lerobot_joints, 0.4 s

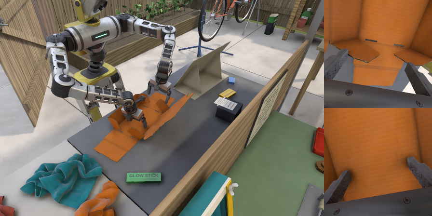R joints 78 30 -109 87 92 -54 -45, 441 -86 817, -4 25 -97, 98 18 0, 108. L joints 85 23 -100 81 97 -81 -23, 451 80 906, -18 -4 -98, -97 -17 19, 110. Torso joints 448. Base. Camera 1126 -660 1659, -50 58 -64, 75 66 0
{"right_j1.pos": 78.2, "right_j2.pos": 30.3, "right_j3.pos": -108.8, "right_j4.pos": 87.3, "right_j5.pos": 91.7, "right_j6.pos": -54.2, "right_j7.pos": -45.1, "right_grip.pos": 98, "left_j1.pos": 84.6, "left_j2.pos": 22.7, "left_j3.pos": -99.7, "left_j4.pos": 80.9, "left_j5.pos": 97.2, "left_j6.pos": -81.5, "left_j7.pos": -22.7, "left_grip.pos": 100, "t1.pos": 448.3, "forward.pos": 0.0, "left.pos": 0.0, "turn_left.pos": 0.0}

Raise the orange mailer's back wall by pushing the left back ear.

{"right_j1.pos": 76.2, "right_j2.pos": 29.4, "right_j3.pos": -109.4, "right_j4.pos": 85.3, "right_j5.pos": 91.0, "right_j6.pos": -52.5, "right_j7.pos": -46.0, "right_grip.pos": 98, "left_j1.pos": 83.4, "left_j2.pos": 25.2, "left_j3.pos": -101.3, "left_j4.pos": 92.8, "left_j5.pos": 92.6, "left_j6.pos": -78.5, "left_j7.pos": -13.4, "left_grip.pos": 99, "t1.pos": 446.6, "forward.pos": 0.0, "left.pos": 0.0, "turn_left.pos": 0.0}
